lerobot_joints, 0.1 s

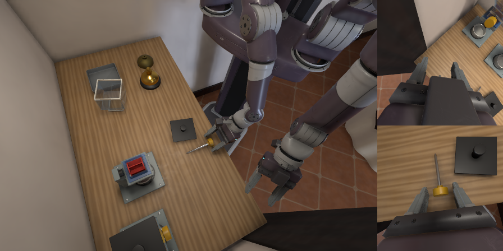R joints -57 51 66 37 120 -41 136, 386 85 29, 49 -28 -82, -46 -89 3, 60. L joints 17 29 31 110 -9 -30 2, 501 304 198, 63 11 -77, 17 -99 0, 60. Torso joints 821. Base. Camera 703 151 757, -39 -23 -89, -62 78 7
{"right_j1.pos": -57.5, "right_j2.pos": 50.8, "right_j3.pos": 66.1, "right_j4.pos": 37.3, "right_j5.pos": 120.2, "right_j6.pos": -41.4, "right_j7.pos": 135.9, "right_grip.pos": 64, "left_j1.pos": 16.6, "left_j2.pos": 28.6, "left_j3.pos": 31.5, "left_j4.pos": 110.0, "left_j5.pos": -8.9, "left_j6.pos": -29.8, "left_j7.pos": 2.2, "left_grip.pos": 64, "t1.pos": 821.0, "forward.pos": 0.0, "left.pos": 0.0, "turn_left.pos": 0.0}

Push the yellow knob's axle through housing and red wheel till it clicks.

{"right_j1.pos": -57.0, "right_j2.pos": 53.3, "right_j3.pos": 65.4, "right_j4.pos": 35.7, "right_j5.pos": 119.3, "right_j6.pos": -40.8, "right_j7.pos": 136.4, "right_grip.pos": 64, "left_j1.pos": 16.7, "left_j2.pos": 28.6, "left_j3.pos": 31.5, "left_j4.pos": 110.0, "left_j5.pos": -8.9, "left_j6.pos": -29.9, "left_j7.pos": 2.3, "left_grip.pos": 64, "t1.pos": 821.0, "forward.pos": 0.0, "left.pos": 0.0, "turn_left.pos": 0.0}
